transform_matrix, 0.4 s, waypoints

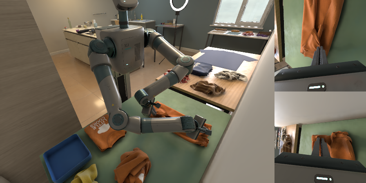R 714 32 29, 24 72 -65, 0 -67 -74, 7. L 394 -70 40, 0 50 -86, 34 -81 -47, 3. Base. Camera 782 -616 699, -59 57 -57, 72 70 -4
right matrix: 0.970 0.000 0.243 0.714 -0.180 -0.670 0.720 0.032 0.163 -0.742 -0.650 0.029; gripper: 0.007
left matrix: 0.940 0.342 -0.001 0.394 0.296 -0.812 0.503 -0.070 0.171 -0.473 -0.864 0.040; gripper: 0.003
base: 0.000 0.000 0.000

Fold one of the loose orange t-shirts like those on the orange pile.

right matrix: 0.970 0.000 0.243 0.713 -0.180 -0.670 0.720 0.026 0.163 -0.743 -0.650 0.035; gripper: 0.014
left matrix: 0.940 0.342 -0.002 0.394 0.297 -0.812 0.503 -0.078 0.171 -0.473 -0.864 0.047; gripper: 0.016
